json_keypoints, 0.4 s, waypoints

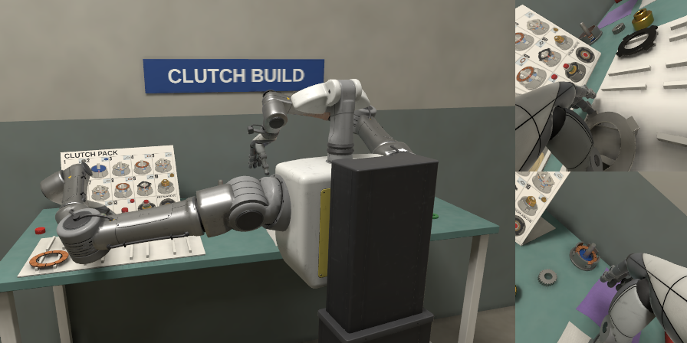R 562 16 212, 0 0 -100, 100 0 0, 104, tips 9 -10 133, 25 112 135, 7 113 135, -11 113 131. L 595 577 25, 2 -3 -100, -61 79 -4, 104, tips 7 24 127, 27 -137 122, 7 -111 137, -15 -139 120. Base. Camera -757 542 564, 90 -36 -25, -37 -93 0
{"right": {"points": [562.4, 16.2, 332.5, 500.3, 15.9, 212.6, 624.0, 16.0, 212.3], "thumb": [8.8, -10.0, 133.1], "index": [24.9, 112.2, 134.9], "middle": [6.5, 112.7, 135.4], "ring": [-11.4, 113.1, 131.4]}, "left": {"points": [592.6, 581.3, 144.9, 557.5, 625.9, 22.4, 633.3, 528.3, 27.6], "thumb": [7.1, 24.0, 126.8], "index": [27.3, -137.1, 121.8], "middle": [7.4, -111.1, 137.0], "ring": [-15.0, -139.3, 119.7]}, "base": [0.0, 0.0, 0.000]}

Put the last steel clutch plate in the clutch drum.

{"right": {"points": [562.2, 15.9, 332.5, 500.2, 15.8, 212.6, 623.9, 15.8, 212.4]}, "left": {"points": [592.5, 581.1, 156.5, 557.5, 625.9, 34.1, 633.3, 528.3, 39.1], "thumb": [8.3, 14.2, 130.3], "index": [27.3, -137.2, 121.7], "middle": [7.7, -97.3, 138.6], "ring": [-14.9, -139.4, 119.6]}}
